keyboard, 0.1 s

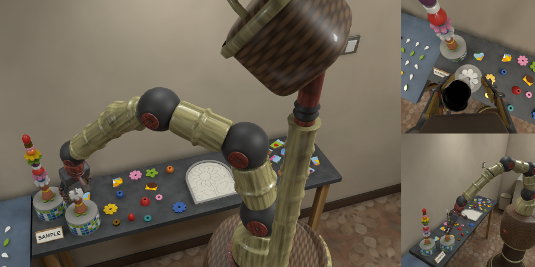R -469 1111 997, -23 94 26, 75 0 66, 69. Base. Camera 2047, -1 64 77, 100 1 0

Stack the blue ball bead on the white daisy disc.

> d4 r2 s5
